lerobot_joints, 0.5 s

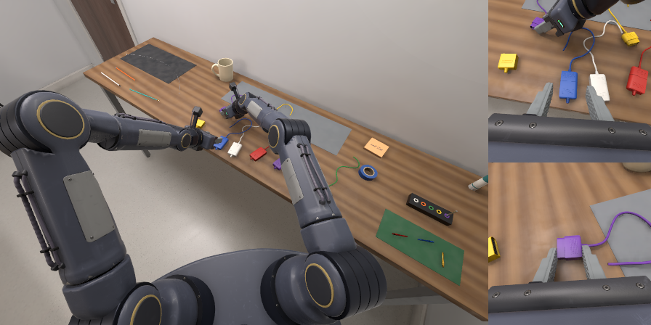R joints -3 87 -5 27 21 27 -50, 827 -54 17, 63 39 -67, 53 -85 0, 37. L joints -6 49 6 98 -29 -3 -8, 608 19 88, 56 -45 -70, -63 -78 0, 50. Torso joints 527. Camera 46 -11 710, 56 -9 -82, -16 -99 0
{"right_j1.pos": -3.4, "right_j2.pos": 86.5, "right_j3.pos": -4.6, "right_j4.pos": 27.3, "right_j5.pos": 21.2, "right_j6.pos": 27.2, "right_j7.pos": -50.2, "right_grip.pos": 34, "left_j1.pos": -5.6, "left_j2.pos": 49.4, "left_j3.pos": 5.9, "left_j4.pos": 97.7, "left_j5.pos": -29.2, "left_j6.pos": -3.1, "left_j7.pos": -7.8, "left_grip.pos": 45, "t1.pos": 527.4}

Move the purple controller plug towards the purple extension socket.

{"right_j1.pos": -4.9, "right_j2.pos": 74.2, "right_j3.pos": -5.1, "right_j4.pos": 37.6, "right_j5.pos": 21.1, "right_j6.pos": 30.1, "right_j7.pos": -49.8, "right_grip.pos": 24, "left_j1.pos": -5.6, "left_j2.pos": 49.4, "left_j3.pos": 5.9, "left_j4.pos": 97.8, "left_j5.pos": -29.2, "left_j6.pos": -3.1, "left_j7.pos": -7.8, "left_grip.pos": 45, "t1.pos": 527.1}
